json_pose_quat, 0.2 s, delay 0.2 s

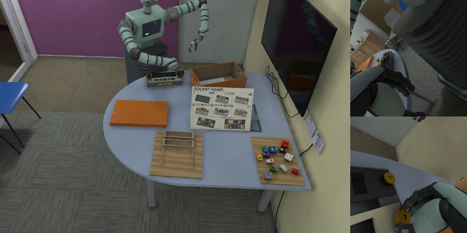R 502 13 60, 0 -1 -100, -5 100 -1, 16, tips 12 24 104, 20 53 105, 6 52 105. L 320 298 131, 0 0 -100, 17 99 0, 37, tips 13 -14 104, 20 -64 106, 5 -64 105. Base. Camera 2024 -1199 1419, -58 45 -68, 60 80 2
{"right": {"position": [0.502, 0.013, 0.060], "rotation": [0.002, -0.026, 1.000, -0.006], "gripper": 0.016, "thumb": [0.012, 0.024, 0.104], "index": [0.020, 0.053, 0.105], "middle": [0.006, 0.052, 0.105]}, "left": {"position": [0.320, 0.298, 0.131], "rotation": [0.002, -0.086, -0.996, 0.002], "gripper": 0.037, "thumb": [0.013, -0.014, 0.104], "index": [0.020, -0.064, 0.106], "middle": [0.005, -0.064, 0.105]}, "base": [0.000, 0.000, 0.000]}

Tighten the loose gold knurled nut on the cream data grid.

{"right": {"position": [0.500, 0.014, 0.059], "rotation": [0.000, 0.304, 0.953, -0.002], "gripper": 0.001, "thumb": [0.015, 0.041, 0.099], "index": [0.019, 0.045, 0.102], "middle": [0.005, 0.042, 0.101]}, "left": {"position": [0.320, 0.299, 0.131], "gripper": 0.038, "middle": [0.006, -0.064, 0.105]}}
